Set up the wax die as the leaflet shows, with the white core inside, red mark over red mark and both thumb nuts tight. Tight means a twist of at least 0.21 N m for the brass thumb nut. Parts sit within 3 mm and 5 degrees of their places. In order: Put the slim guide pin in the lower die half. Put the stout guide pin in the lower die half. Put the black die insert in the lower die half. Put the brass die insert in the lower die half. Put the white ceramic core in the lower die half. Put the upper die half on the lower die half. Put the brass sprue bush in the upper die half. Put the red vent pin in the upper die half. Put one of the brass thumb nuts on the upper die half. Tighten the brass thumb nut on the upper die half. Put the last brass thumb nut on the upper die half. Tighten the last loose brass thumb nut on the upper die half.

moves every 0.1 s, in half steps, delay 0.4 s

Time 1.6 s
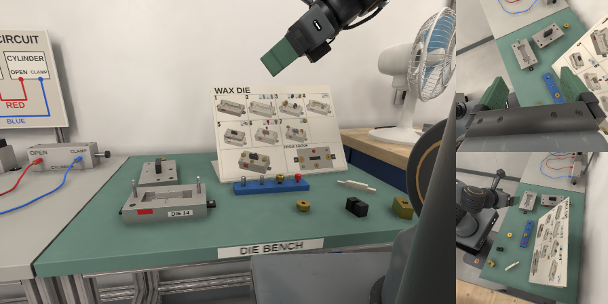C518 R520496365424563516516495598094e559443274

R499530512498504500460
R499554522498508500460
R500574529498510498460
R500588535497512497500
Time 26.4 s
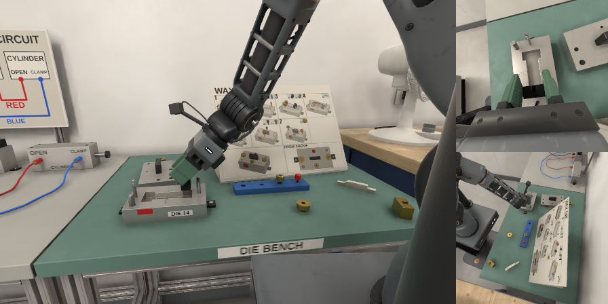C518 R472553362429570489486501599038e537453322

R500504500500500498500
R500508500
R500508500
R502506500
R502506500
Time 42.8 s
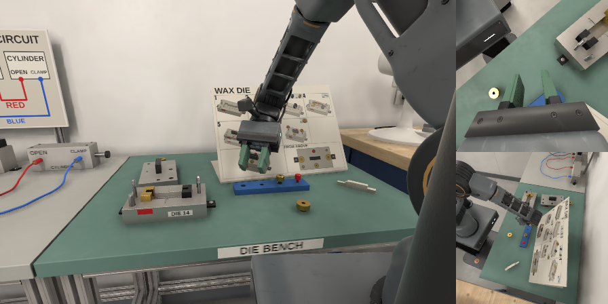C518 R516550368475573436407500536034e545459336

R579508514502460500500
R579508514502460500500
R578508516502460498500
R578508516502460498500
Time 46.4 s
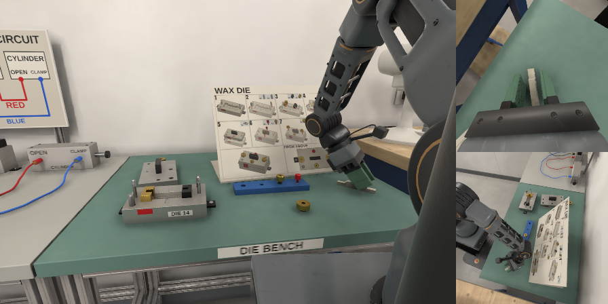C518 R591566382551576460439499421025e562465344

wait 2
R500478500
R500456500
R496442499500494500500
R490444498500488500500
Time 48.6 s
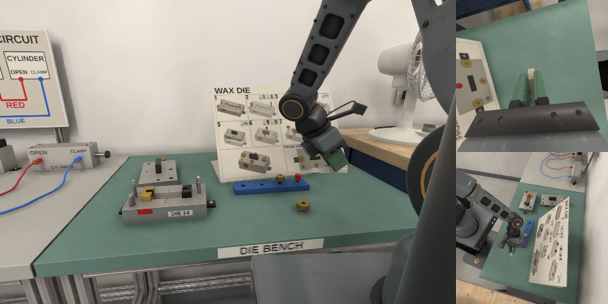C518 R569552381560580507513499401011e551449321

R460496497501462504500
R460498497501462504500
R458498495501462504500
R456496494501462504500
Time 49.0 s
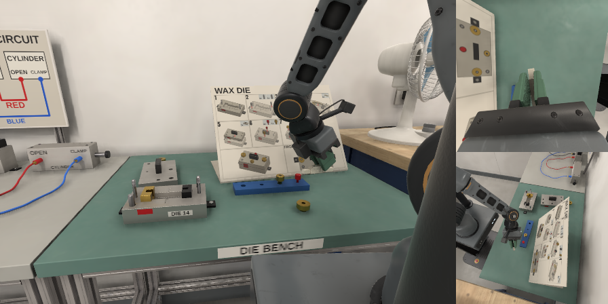C518 R560551380552581526544500410011e550446313

R456496496502462502500
R456494496502462502500
R456496494499462504500
R456496494501462504500
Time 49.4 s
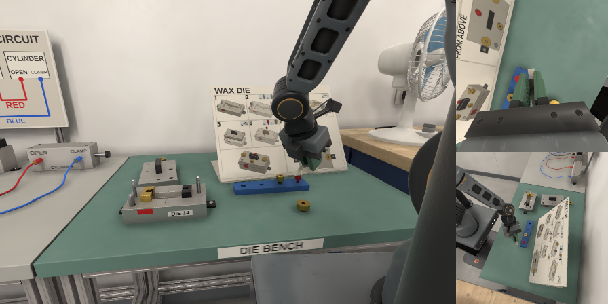C518 R551551379541582540567502426011e551445307

R454496494502462502500
R454494494502462502500
R454496494502462502500
R454496494502462502500
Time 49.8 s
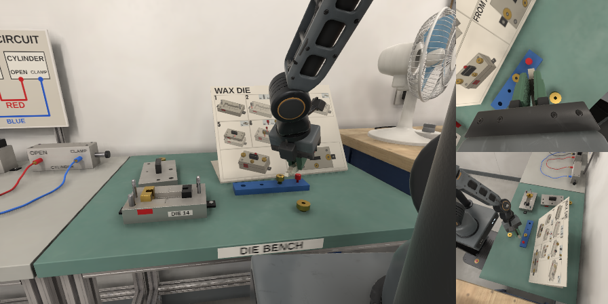C518 R541550378526583549585504447011e552444303

R452494493502462502500
R452494493501462504500
R453496491502462502500
R451496491502462502500
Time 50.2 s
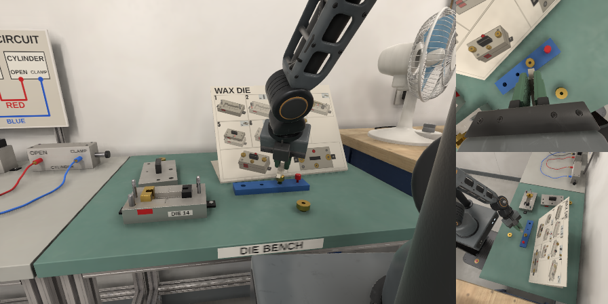C518 R531549377510582556596506473011e552443300

R451494491502462502500
R451494491502462502500
R451494491502462500500
R451494491502462500500
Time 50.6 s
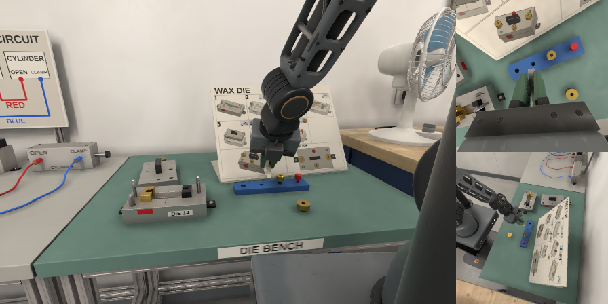C518 R521548375493582557600508500011e553443298

R451494491502462502500
R451494489502462502500
R451496489502462500500
R451496489502462500500
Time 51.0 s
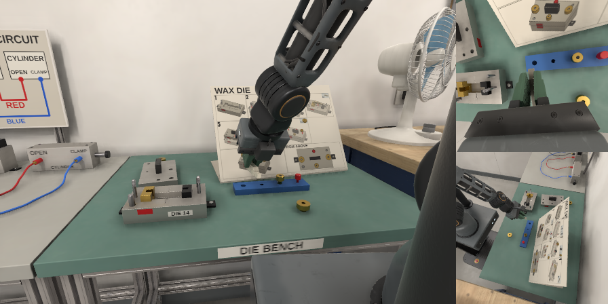C518 R511547373477581553596509528011e552443298

R451494489502462502500
R453494489502462502500
R453494489504462501500
R453494489504462501500
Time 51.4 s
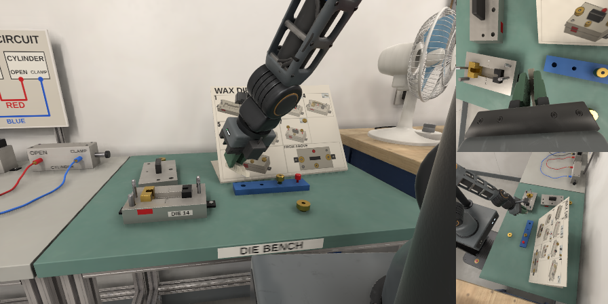C518 R500546371463581546584509553011e550443300

R452492487504462501500
R454494487502462500500
R454494487502462500500
R454494487503462503500
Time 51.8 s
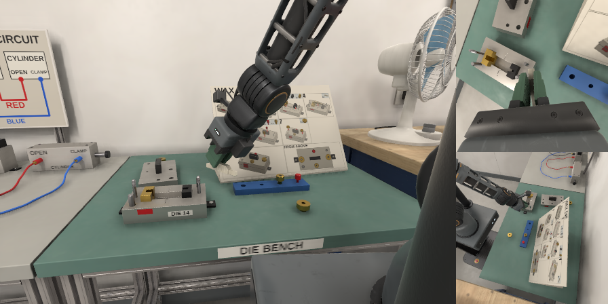C518 R490545369451580535566508575011e548444303

R454494487503462503500
R456494488504462501500
R456494488504462501500
R456494488506462501500
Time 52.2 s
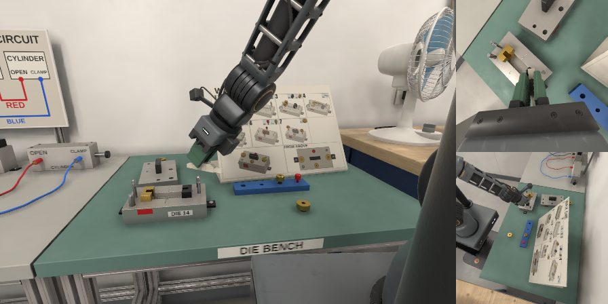C518 R481544367443579523546507589011e546445306

R458496488506462501500
R458496488506464501500
R463504490503468503500
R471518491502474502500
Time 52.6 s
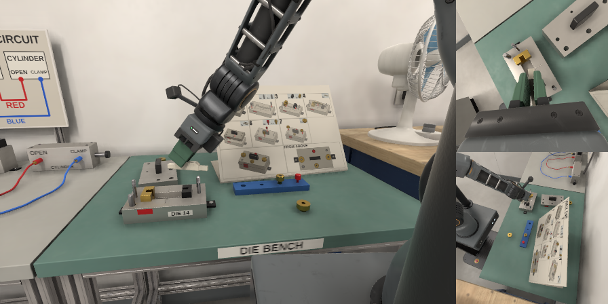C518 R471543364438578508519505598011e541447310

R484536496502486500500
R494546499
R500540500
R500528500500500500500
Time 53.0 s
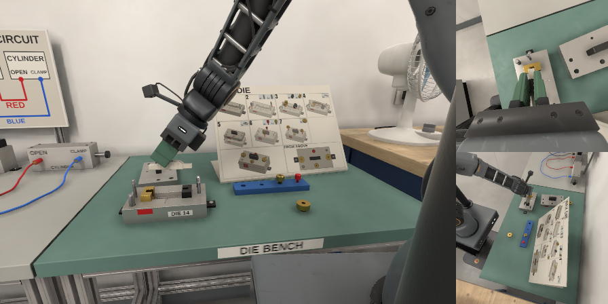C518 R463543362437577495493501600011e536450314

R500514500
hold
R502500500
hold
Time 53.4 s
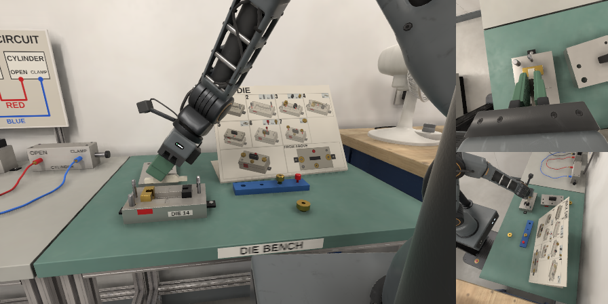C518 R460552361437577491487500599011e531454319

hold
R500504500
R500508500500498498500
R500508500
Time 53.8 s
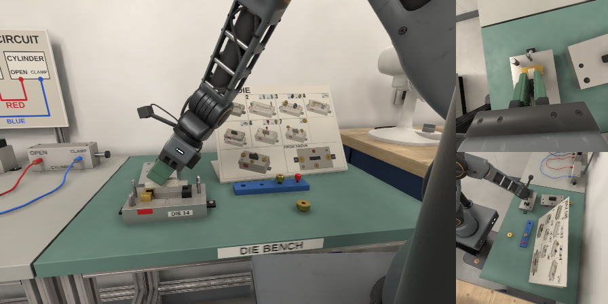C518 R461553361437577491487500599011e531454320

R500506498
R500508498
R500510500
hold
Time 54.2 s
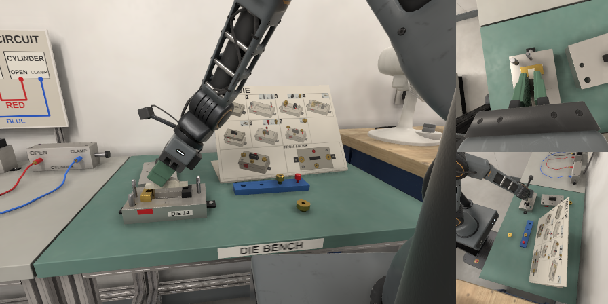C518 R461554361438578491486500599011e531454320

R500504500
hold
hold
hold
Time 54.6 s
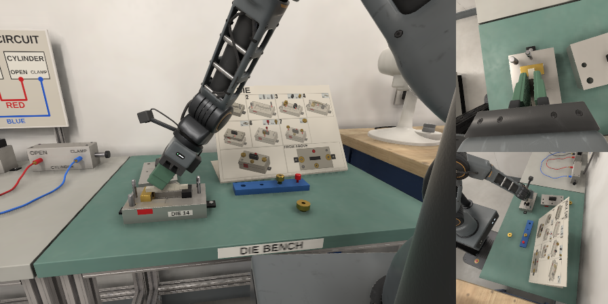C518 R461556361438578491486500599011e530455321

R500502500
R500506500
R500512500
R502516500
R502516500
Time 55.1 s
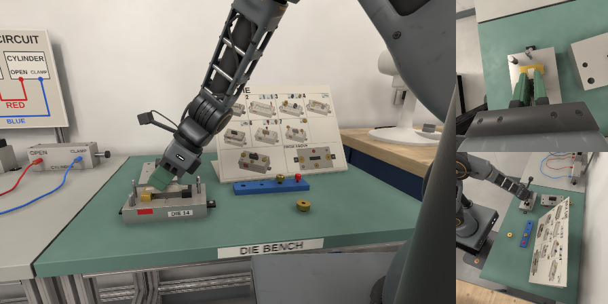C518 R460556361438578491486500599011e530455321

R500510500500500500514
R500504500500500500510
R500502500
hold
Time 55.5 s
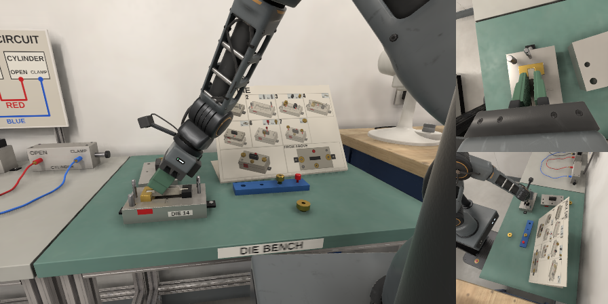C518 R461558361438578491486500599011e529456322

hold
hold
hold
hold
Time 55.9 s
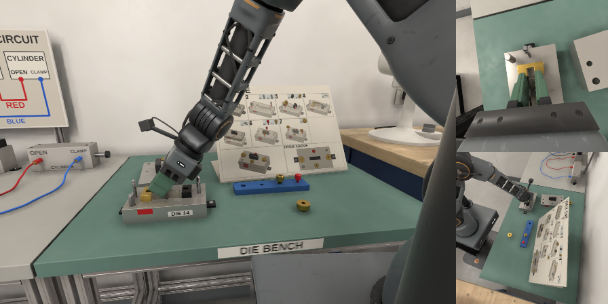C518 R461560361438578491486500599023e528457323

R500490500
R500482502
R498478510
R493480523500498500540
R481482547500496502540
R474486570500494502540
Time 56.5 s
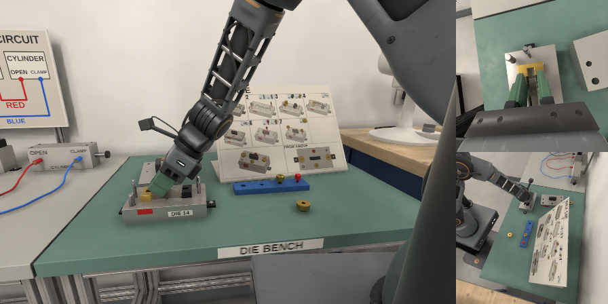C518 R461559361438578491486500599021e529456323

R468488587500492500540
R467488593500492500540
R466486595500492500540
R466486595500492502540
